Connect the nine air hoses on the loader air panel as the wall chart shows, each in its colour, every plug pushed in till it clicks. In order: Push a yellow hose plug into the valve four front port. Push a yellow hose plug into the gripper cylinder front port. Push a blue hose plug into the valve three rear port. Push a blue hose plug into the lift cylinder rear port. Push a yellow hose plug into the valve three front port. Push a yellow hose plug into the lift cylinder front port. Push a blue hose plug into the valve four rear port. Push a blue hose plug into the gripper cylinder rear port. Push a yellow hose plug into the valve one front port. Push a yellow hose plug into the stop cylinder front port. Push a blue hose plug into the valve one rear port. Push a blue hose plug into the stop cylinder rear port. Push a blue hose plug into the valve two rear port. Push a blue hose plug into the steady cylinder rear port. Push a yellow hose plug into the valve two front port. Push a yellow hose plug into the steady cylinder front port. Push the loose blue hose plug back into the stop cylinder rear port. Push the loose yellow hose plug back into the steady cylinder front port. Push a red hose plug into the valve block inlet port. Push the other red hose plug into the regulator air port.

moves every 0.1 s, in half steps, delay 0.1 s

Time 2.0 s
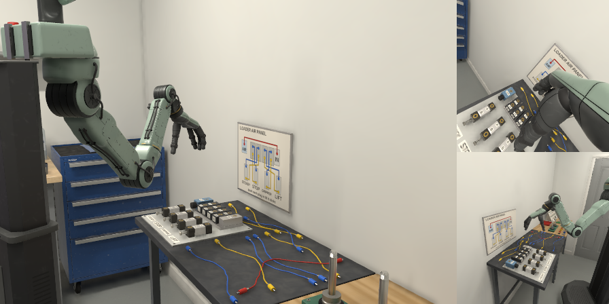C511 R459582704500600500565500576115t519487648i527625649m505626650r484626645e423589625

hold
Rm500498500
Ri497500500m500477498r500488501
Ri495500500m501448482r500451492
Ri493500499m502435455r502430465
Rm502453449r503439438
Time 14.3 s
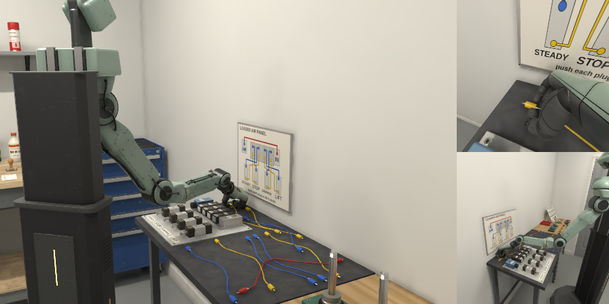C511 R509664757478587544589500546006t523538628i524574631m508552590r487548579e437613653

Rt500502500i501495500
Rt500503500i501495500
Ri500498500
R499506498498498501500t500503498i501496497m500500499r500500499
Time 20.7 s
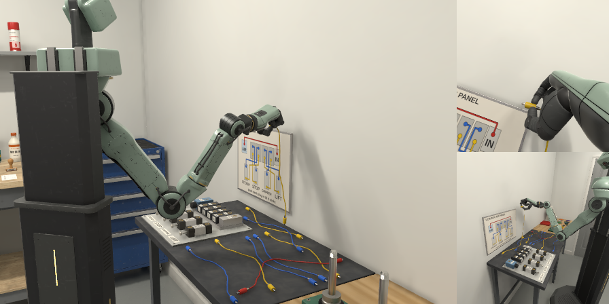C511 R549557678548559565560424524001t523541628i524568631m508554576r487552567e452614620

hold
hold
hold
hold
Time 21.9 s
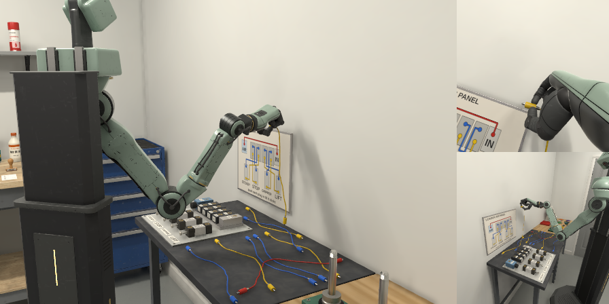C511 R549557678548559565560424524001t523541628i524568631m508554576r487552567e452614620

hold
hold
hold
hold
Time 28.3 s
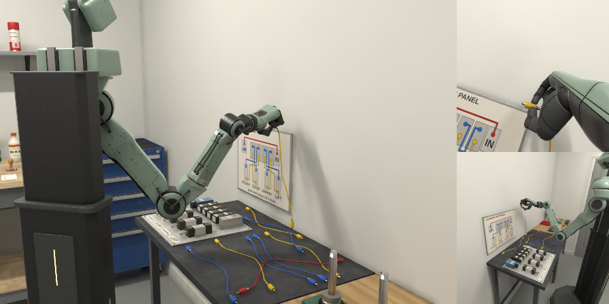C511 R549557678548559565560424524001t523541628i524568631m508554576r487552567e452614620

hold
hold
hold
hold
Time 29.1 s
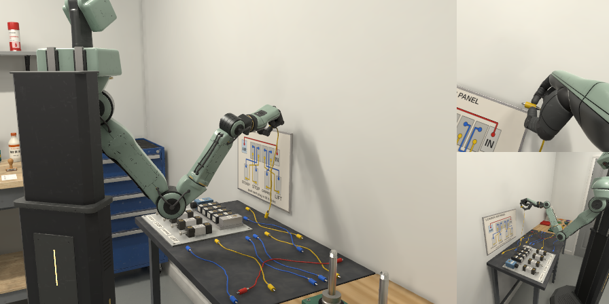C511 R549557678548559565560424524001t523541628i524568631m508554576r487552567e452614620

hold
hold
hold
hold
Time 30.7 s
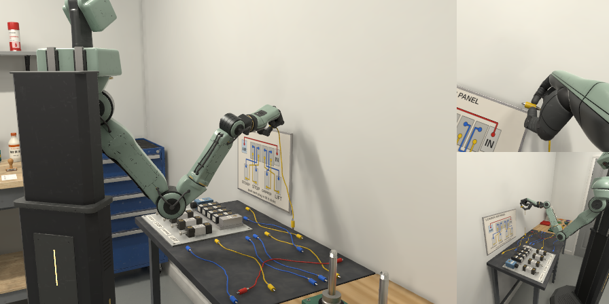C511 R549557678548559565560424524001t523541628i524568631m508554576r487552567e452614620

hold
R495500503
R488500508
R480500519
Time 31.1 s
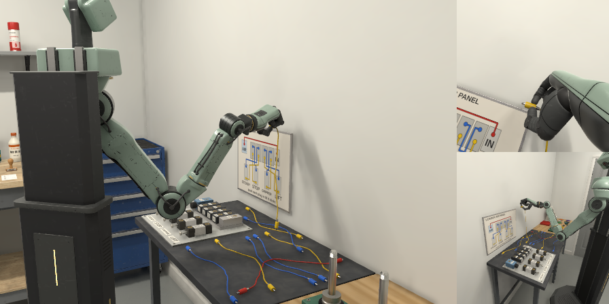C511 R548557679548559565560424524001t523541628i524568631m508554576r487552567e452615621

R473500532
R466502544
R462502558t500506498
R456502572t500505498
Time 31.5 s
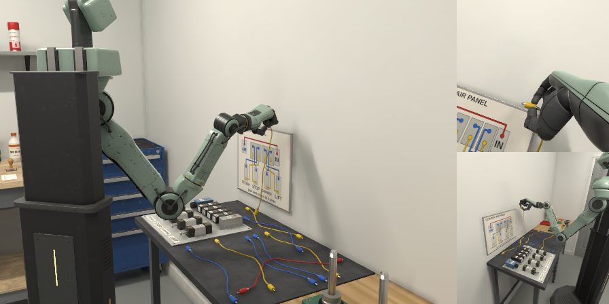C511 R542558687548559565560424524001t523541628i524568631m508554576r487552567e448617625

R449504584t500507498i501492496
R441504600t501508497i502491495
R436502611t501510496i502490494
R431504620t501511495i502489493
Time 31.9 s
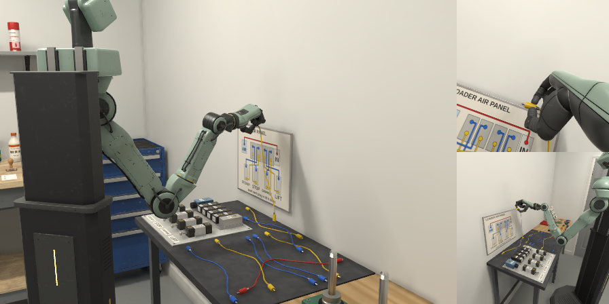C511 R530559707548559565560424524001t523541628i525568631m508554576r487552567e441618636

R429506626t502513494i503488492
R433504624i503487492
R439502619500498500500t502514494i503486492
R448502610
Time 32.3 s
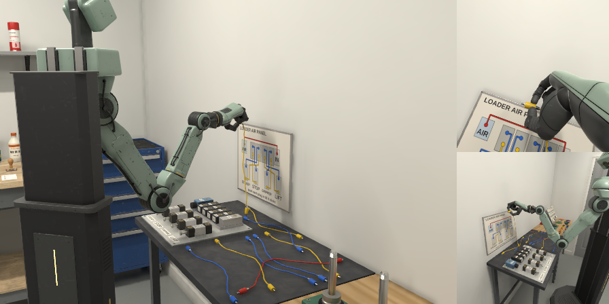C511 R515560735548559565560424524001t523541629i528568630m508554576r487552567e433616650

R455504597
R461502583
R466502569t503515492
R472502555
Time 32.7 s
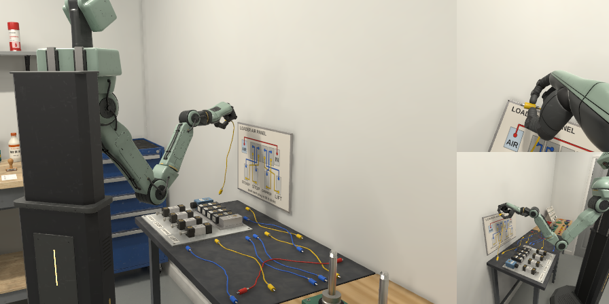C511 R505560756548559565560424525001t522541629i529567630m508554576r487552567e429613660

R479502542t503514493i498488493
R487500527t503512494i498489494
R492498515t503508496i498493496m500500499
R496500506t502507497i500494497
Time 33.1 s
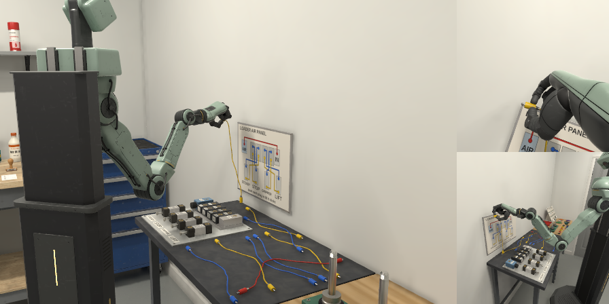C511 R501561764548559565560424525001t523541629i525567631m508554576r487552567e427611663

hold
hold
Rm500500501
hold
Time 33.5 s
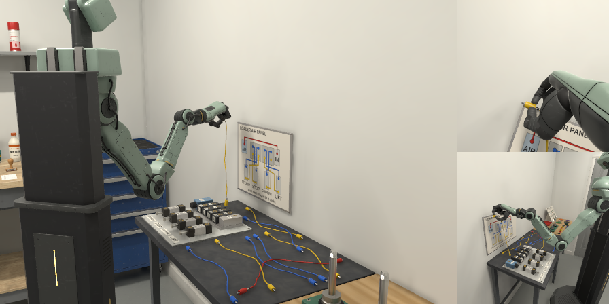C511 R501561765548559565560424525001t524541629i524568631m508554575r487552567e427611663

hold
hold
hold
hold
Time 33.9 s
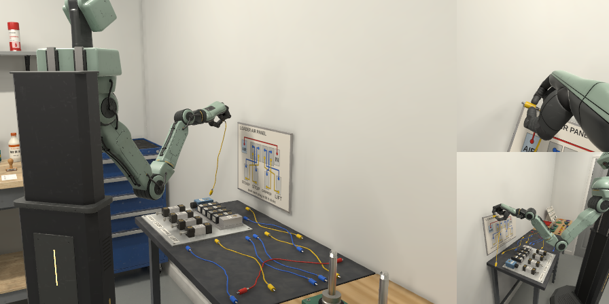C511 R501561765548559565560424525001t524541629i524568631m508554576r487552567e427611663

hold
hold
hold
hold
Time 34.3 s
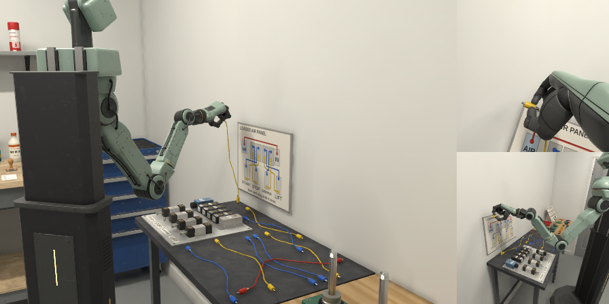C511 R501561765548559565560424525001t524541629i524568631m508554576r487552567e427611663

hold
hold
hold
R492500515
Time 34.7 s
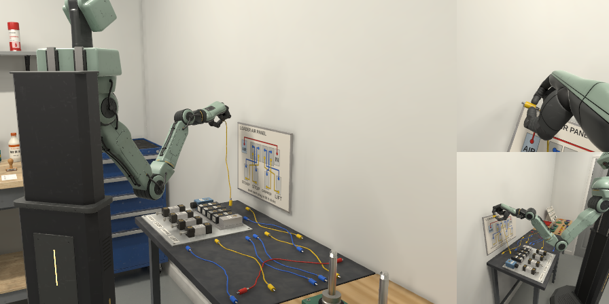C511 R501561765548559565560424525001t524541629i524568631m508554576r487552567e427611663

R482500531
R474500547
R474500554
R481498541
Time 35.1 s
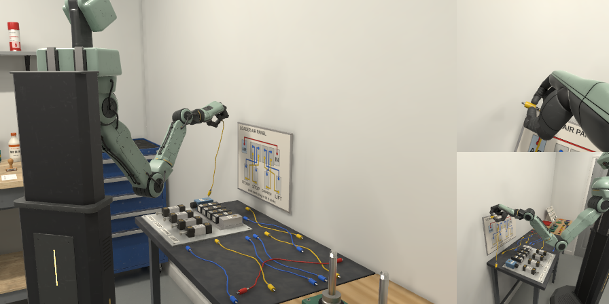C511 R497561773548559565560424525001t524541629i524568631m508554576r487552567e425608668

R493498517
R508498485t500507497
R518500457
R523500443
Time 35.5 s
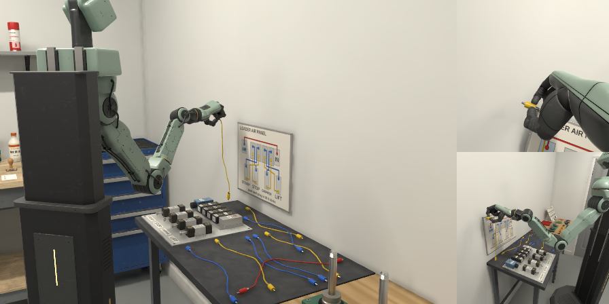C511 R496561774548559565560424525001t524541629i524568631m508554576r487552567e425609667

R519500445
R510500466
R501500484
R497502495
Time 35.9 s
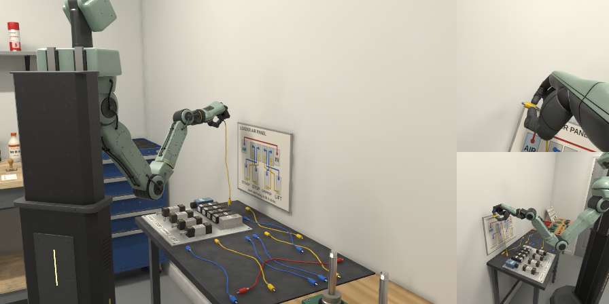C511 R500561764548559566560424525001t524541629i524568631m508554576r487552567e426612663

R500506496
R507510487
R511516478
R516522469
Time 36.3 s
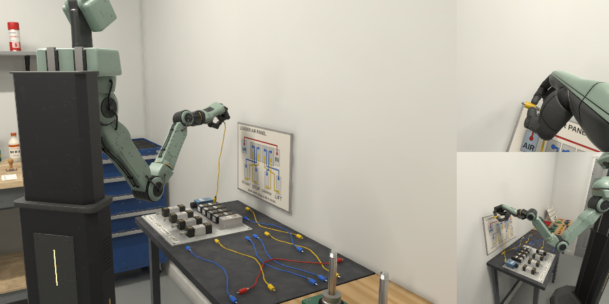C511 R500563762548559565560424525001t524541629i524568631m508554576r487552567e426614660

R520528460
R527530448
R535532433
R544536415499498498500
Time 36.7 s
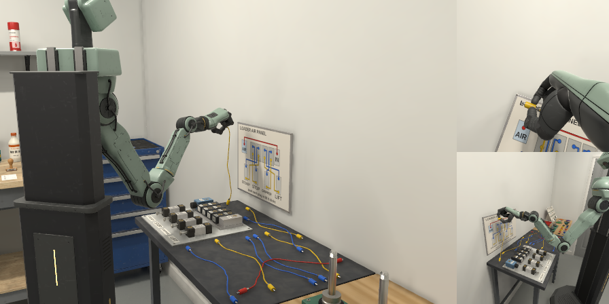C511 R505568754548559565560424525001t524541629i524568631m508554576r487552567e426617654

R554538399
R559540387t500508496
R561542381498502501500t501509496i502492496
R560548380489510501500t501511495i502490495
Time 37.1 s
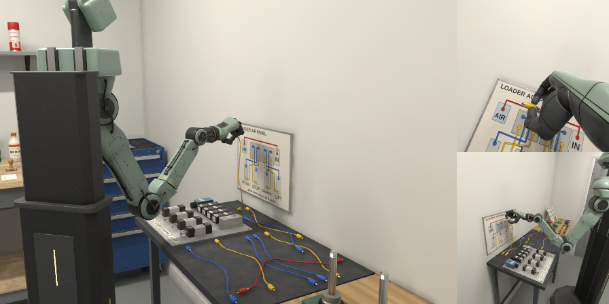C511 R518578728548559565559423526001t523541628i524568631m508554576r487552567e426624635

R557558383479518499500t501512494i502489494
R553570388465526498500t502513494i502488493
R547584391451532500500t502515493i503486492
R536594399442536505500
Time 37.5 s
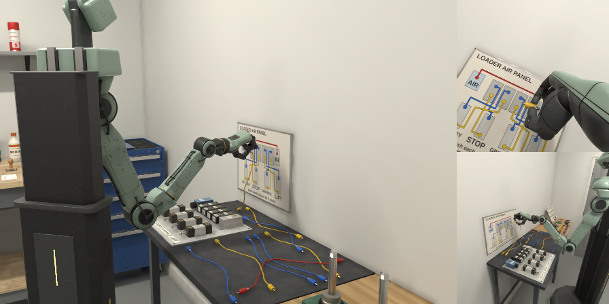C511 R529590705555567550562427530000t523542628i524568631m508554576r487552567e424627627

R523596412439536509500
R496590430439532509500t502515492
R466578446440528506500
R429556467440520501500
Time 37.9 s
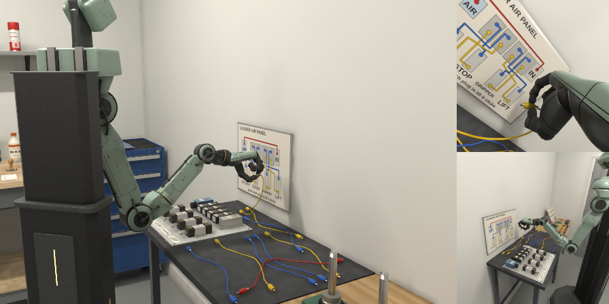C511 R533614680558582497575449542000t522541629i531567631m508554576r487552567e418629625

R402536489444512500500
R398526516447508498500
R405526539449504497500t504516491i496486491
R416534556447504498500
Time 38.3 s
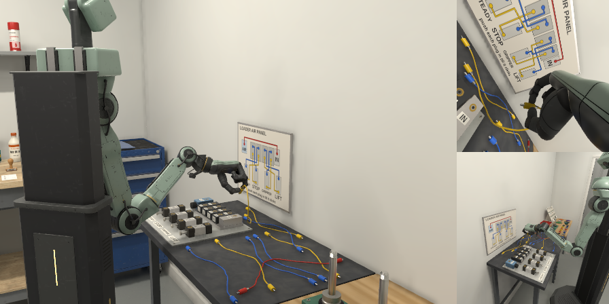C511 R513622678557571460578467553000t522541629i531567631m508554576r487552567e408630626

R426542567445504499500
R442546563455504496500
R460552545469502496500
R478554523481502498500t505516490i495486490
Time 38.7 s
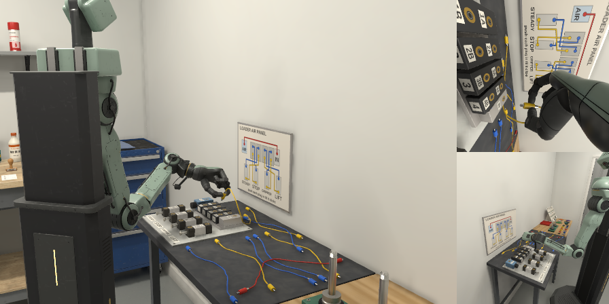C511 R499631690558551436579486560000t523541630i533567631m508554576r487552567e406629633

R492550506
R499540503
R498528501t505515492i501487493
R498514501i502488494
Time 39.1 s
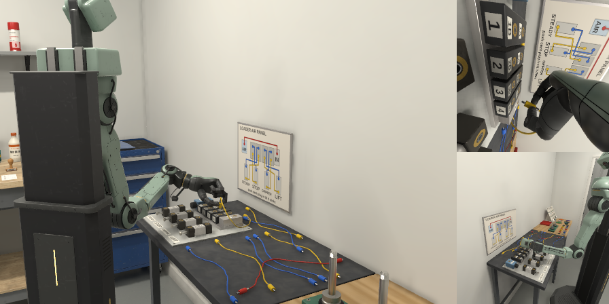C511 R497640691558547433579489560000t524542628i525568631m508554576r487552567e406629633

Rt502510495i501492496m500500499
Rt500507497i500494497
hold
hold
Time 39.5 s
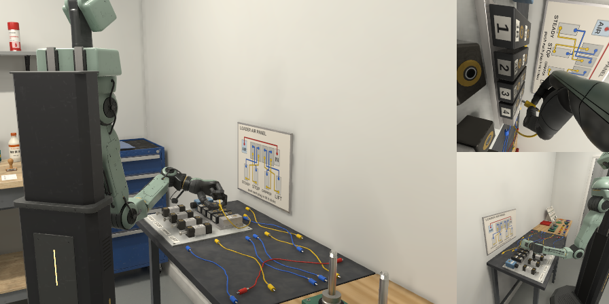C511 R497642691558547433579489560000t525542628i524568631m508554575r487552567e406629633

R499502503484504499500
R500506504469508500500
R501512506464510500500m500500501
R500514504466508499500t501509496i502492496
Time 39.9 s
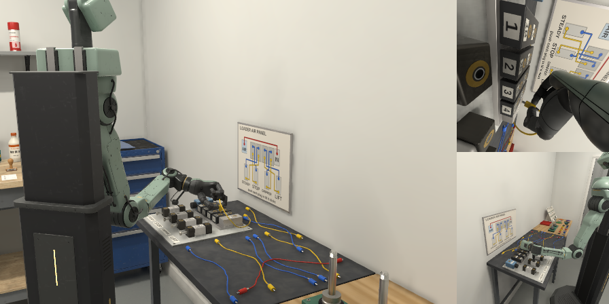C511 R497642691555536424581498558000t525542628i524568631m508554575r487552567e408627639

R499514503479504499500t500507496i501493496
R498512501t500507497i501494497
R499508498
Rt501508496i501493496
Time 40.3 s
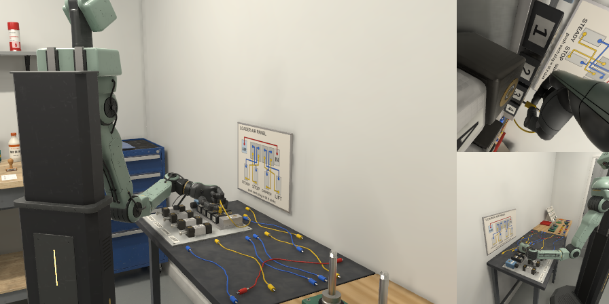C511 R496644692553525419583504555000t524542628i524568631m508554576r487552567e409626642

Rt502510495i502491495
Rt501511495i502490495
Rt502512494i503488494
R499506498t502518491i503483490
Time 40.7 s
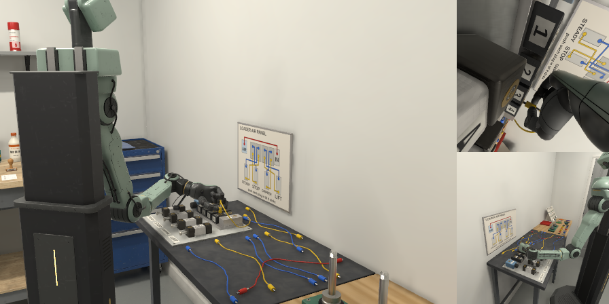C511 R496644692553526419583504555000t524542628i525568631m508554576r487552567e409626642

Rt502519489i503481488
R498510496t502520489i502479487
R497516495t503520489
R497522495
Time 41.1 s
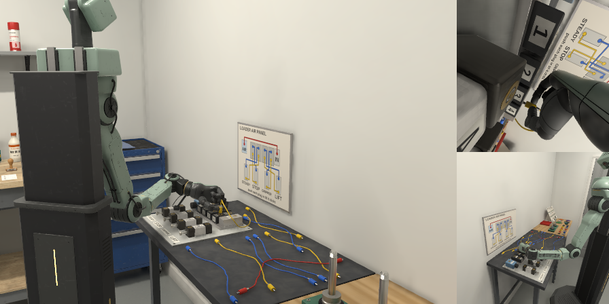C511 R497645692553526419583504555000t523543628i526568631m508554576r487552567e409626642

R499526494i504480487
R499526494t503519489i504479487
R499520494
R499512494
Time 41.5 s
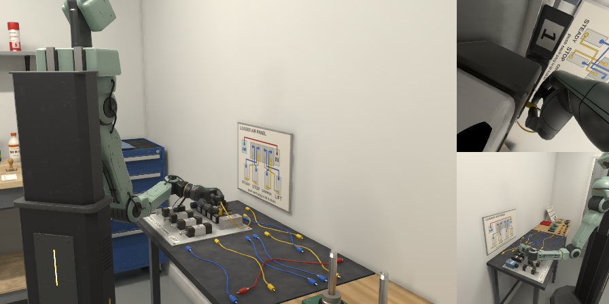C511 R496647692553526419583503555000t522543628i524569631m508554576r487552567e408626641

R499504494
R499502494
hold
hold
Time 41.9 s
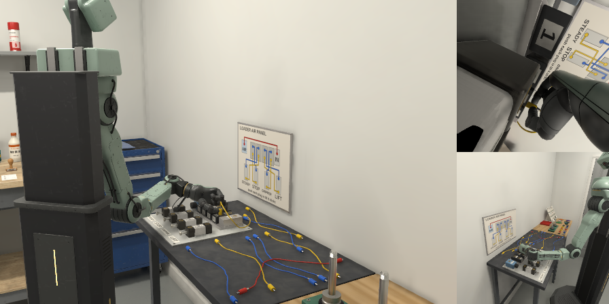C511 R496647692553526419583504556000t522543628i524568631m508554576r487552567e408627641

R499500498500500500500
hold
R499500498
hold
